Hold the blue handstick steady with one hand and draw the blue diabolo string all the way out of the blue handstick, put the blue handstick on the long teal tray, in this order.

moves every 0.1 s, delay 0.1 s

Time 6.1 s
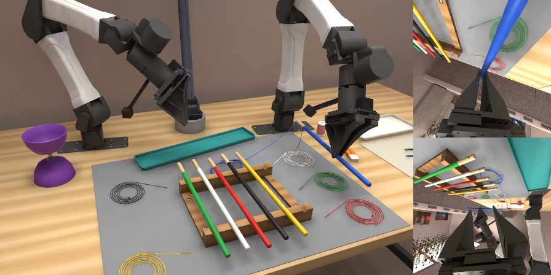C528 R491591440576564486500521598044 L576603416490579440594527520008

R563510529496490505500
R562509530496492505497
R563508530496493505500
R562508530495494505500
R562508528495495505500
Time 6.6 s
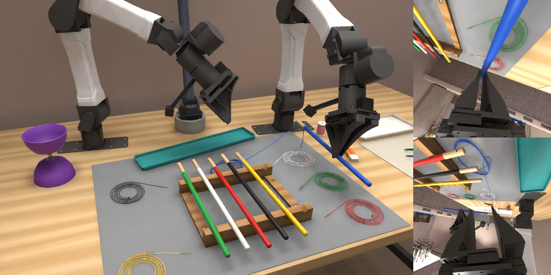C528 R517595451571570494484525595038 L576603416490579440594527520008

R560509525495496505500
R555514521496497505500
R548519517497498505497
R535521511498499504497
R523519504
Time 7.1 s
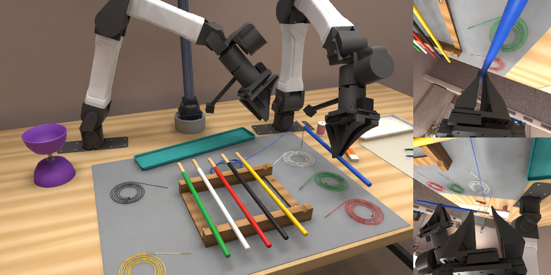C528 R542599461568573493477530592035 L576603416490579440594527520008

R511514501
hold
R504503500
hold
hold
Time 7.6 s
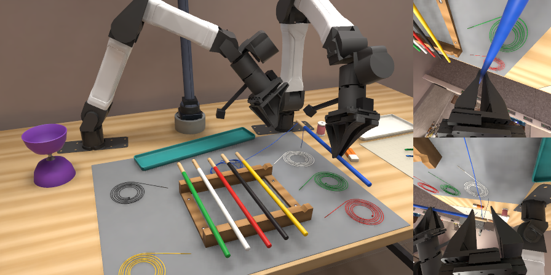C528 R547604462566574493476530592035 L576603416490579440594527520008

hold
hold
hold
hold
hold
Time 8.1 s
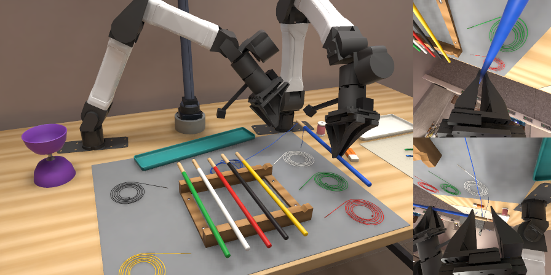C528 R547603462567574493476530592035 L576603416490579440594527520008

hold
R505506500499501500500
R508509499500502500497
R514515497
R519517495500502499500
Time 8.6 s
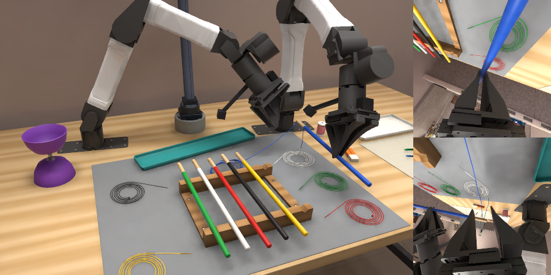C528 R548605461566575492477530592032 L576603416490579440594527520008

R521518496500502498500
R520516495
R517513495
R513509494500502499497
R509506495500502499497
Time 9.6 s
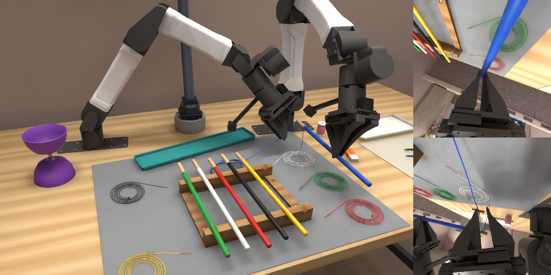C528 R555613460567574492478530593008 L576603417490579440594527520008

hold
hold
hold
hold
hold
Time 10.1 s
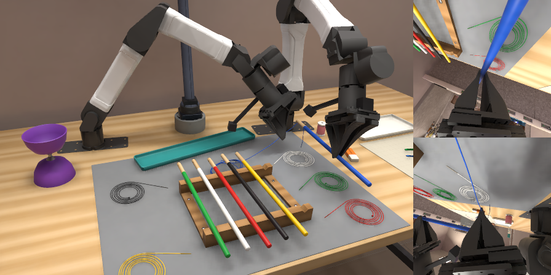C528 R555613460567574492478530593000 L576603417490579440594527520008

hold
R500501497
R494501497500500500500
R484501496500499501500
R472500496500498502500
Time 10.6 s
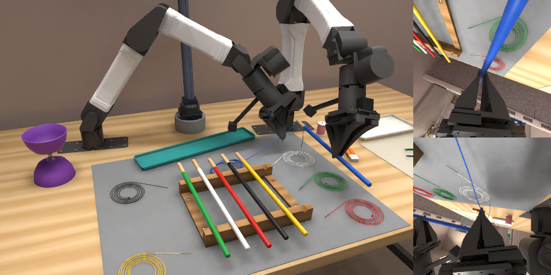C528 R555613460567574492478530593000 L576603417490579440594527520008

R467495496500498502500
R467491497500497501500
R469491497500497500500
R468493498500496500500
R467496498500496501500
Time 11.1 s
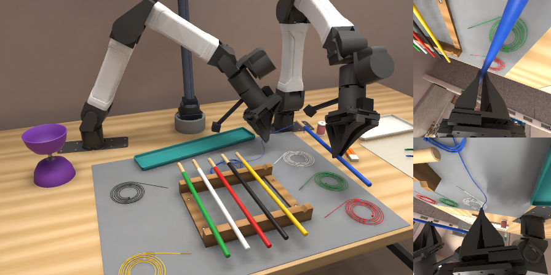C528 R542614459563577494474529592000 L576603417490579440594527520008

R466498498500496502500
R468500498
R470503497500498501500
R471511497
R470520496500499504500
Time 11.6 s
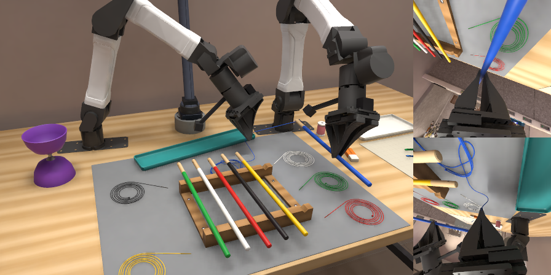C528 R531613459563577497469529591000 L576603417490579440594528520008

R478518497
R489512498
R495505499
hold
hold
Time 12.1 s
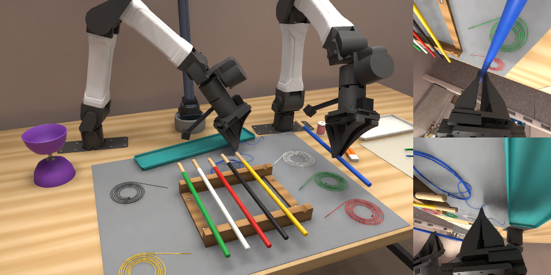C528 R522621458559581497467527590000 L576603417490579440594528520008

hold
hold
hold
hold
hold
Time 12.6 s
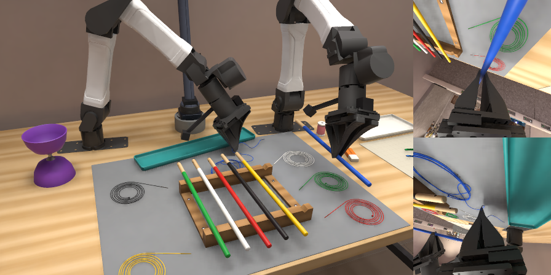C528 R522621458559581497467527590000 L576603417490579440594528520008

hold
hold
hold
hold
hold
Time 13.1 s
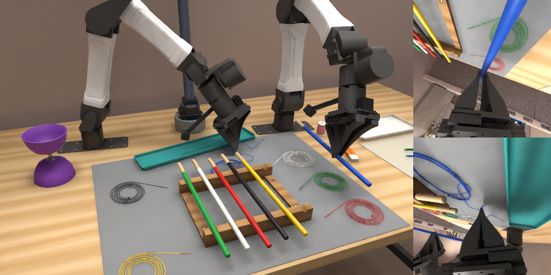C528 R522621458559581497467527590000 L576603417490579440594528520008

hold
hold
hold
hold
hold
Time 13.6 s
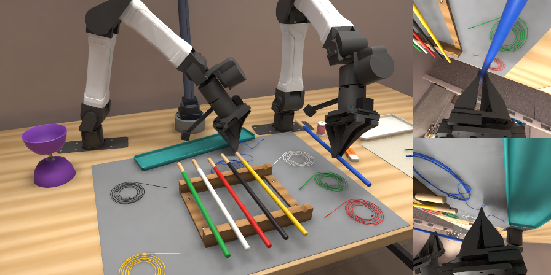C528 R522621458559581497467527590000 L576603417490579440594528520008

hold
hold
hold
hold
hold
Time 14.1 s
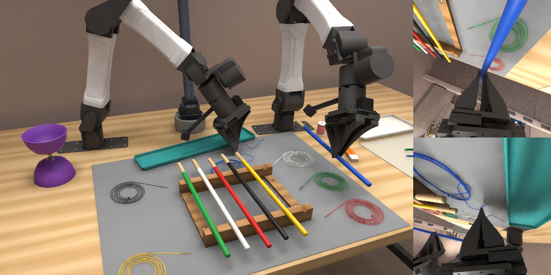C528 R522621458559581497467527590000 L576603417490579440594528520008

hold
hold
hold
hold
hold
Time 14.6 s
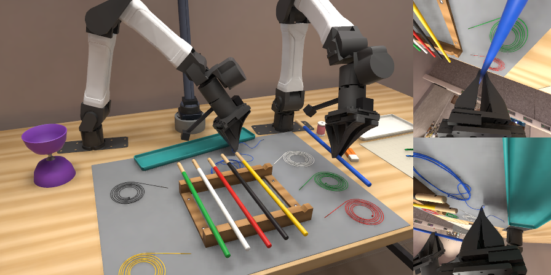C528 R522621458559581497467527590000 L576603417490579440594528520008

hold
hold
hold
hold
R501496499501500498518
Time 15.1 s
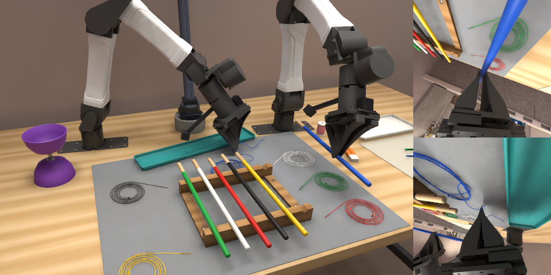C528 R522621458559581497467527590000 L576603417490579440594528520008

hold
hold
hold
R499494500500500498507 L496499503500502500500
R496490501 L488499505500505499500
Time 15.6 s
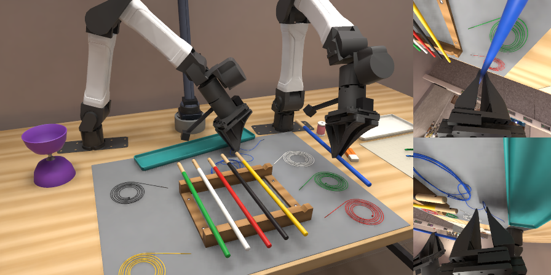C528 R522621458559581497467527591018 L576603417490579440594528520008

R491483501500500499506 L475499507500510498500
R484474501 L456498511501516497500
R475469498501503500503 L442497514501521496500
R467469490503508500500 L436496516501524495500
R460473480504514500504 L434497519500524494500
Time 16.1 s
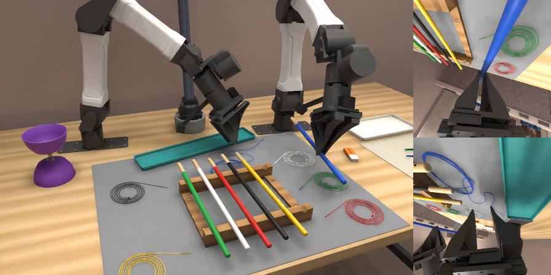C528 R518613458560580497468528591034 L563602419482579442597525505008

R453479467506521501500 L432500522500525494500
R449483462507526501503 L432501525500525494500
R445485458508529500500 L434502529499525494500
R444485458508531500503 L436502532499525494500
R443486457508532500500 L438504536498524494500
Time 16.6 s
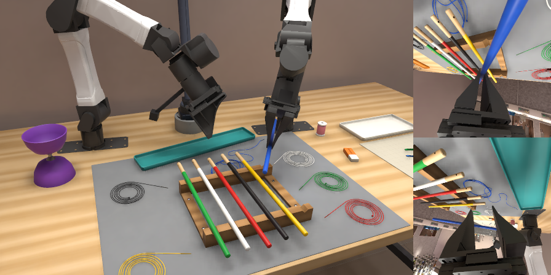C528 R500604445558580486496520598041 L534601427468581450594518470008

R444487458508533499504 L439507538498524495500
R445488458508535499500 L440510538498524495500
R447488459508536498500 L440513538498524495500
R451488461507536497500 L443516539498524495500
R458485464506533497500 L446516541497524496500
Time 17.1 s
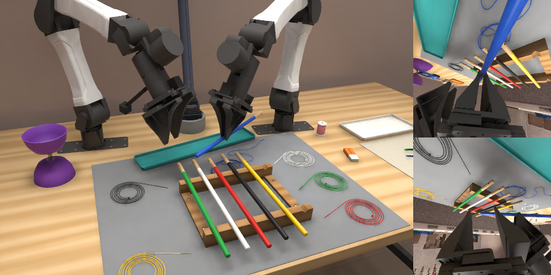C528 R478598426548581468544509589048 L508603442458582461578510438008

R467484469504527496500 L448515542496524497500
R476487477502520497503 L454514539495522497500
R486492487 L463513532496518497500
L473510523497513498500
L483505512
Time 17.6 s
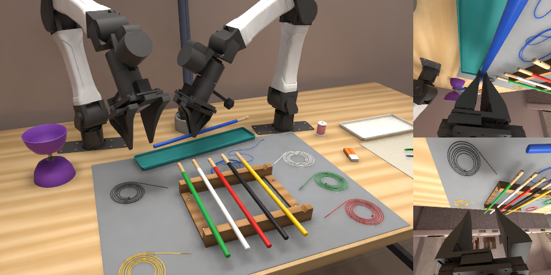C528 R464595415538583458573502569051 L488609459451583472554504416008

hold
hold
hold
hold
hold
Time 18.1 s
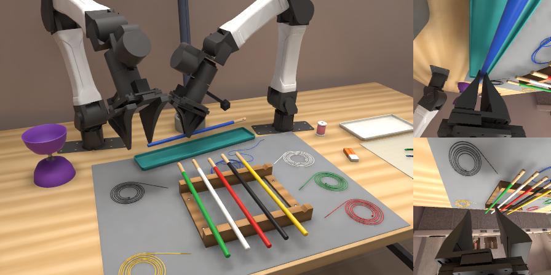C528 R464595414537583458573502568051 L485611463451583475549503413008

L495501496
L495507496
L497515496
L500523498
L502527500
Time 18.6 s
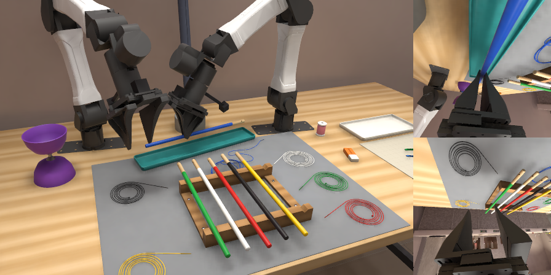C528 R464595414537583458573502568051 L483612462449582474549503413008

L502526500
L502520499
L501515499
hold
L501507498
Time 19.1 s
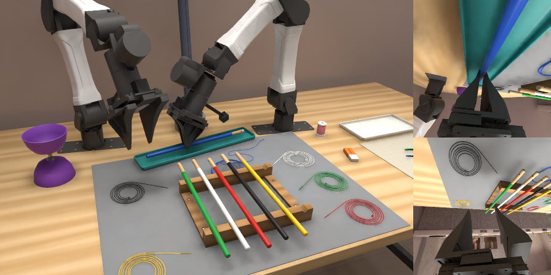C528 R464595414537583458573502568051 L484621462449582474549503413008

hold
hold
L502504500500500499516
hold
hold
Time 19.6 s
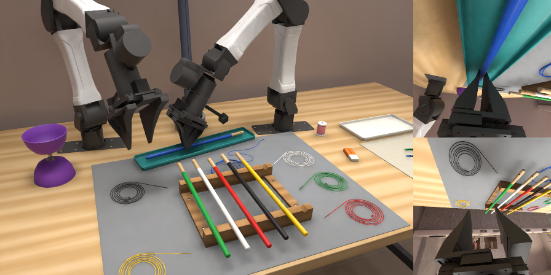C528 R464595414537583458573502568051 L483621462449582474549503413024

hold
L502504500500500499503
L502498500
L503490501500500499510
L504474503
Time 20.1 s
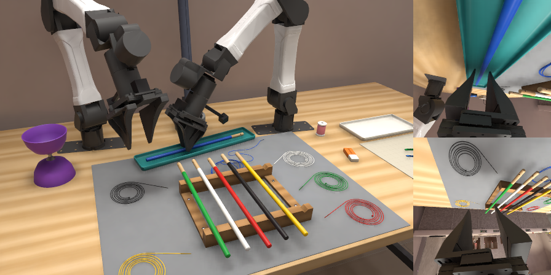C528 R464595414537583458573502568051 L483621462449582474549503413027

L503455504499500501508
L503439505
L505436507
L508445507
L510459505
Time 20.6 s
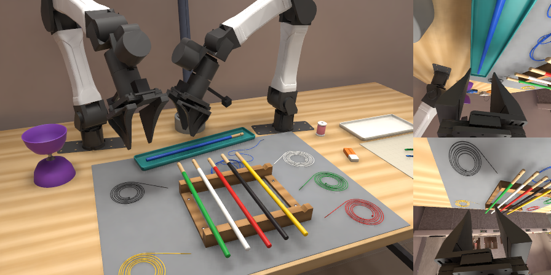C528 R464595414537583458573502568051 L486606464450583474549502413045

L507475503
hold
hold
L500492500499499501500
hold
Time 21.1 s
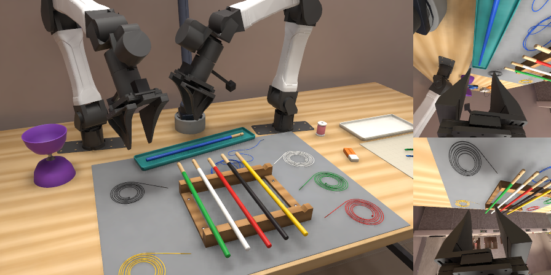C528 R464595414537583458573502568051 L489597465450583475548502413045

hold
hold
hold
L499493500
hold
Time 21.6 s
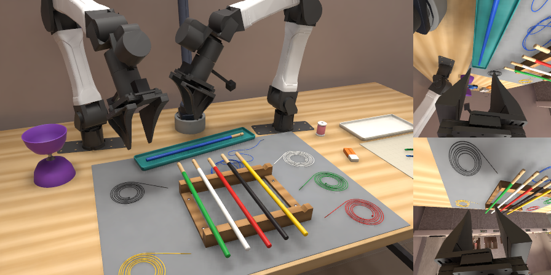C528 R464595414537582458573502568051 L489597465451583474549502413045

hold
hold
hold
hold
hold
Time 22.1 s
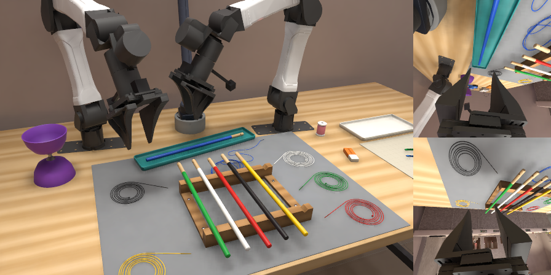C528 R464595414537582458573502568051 L489597465450583474549502413045

done
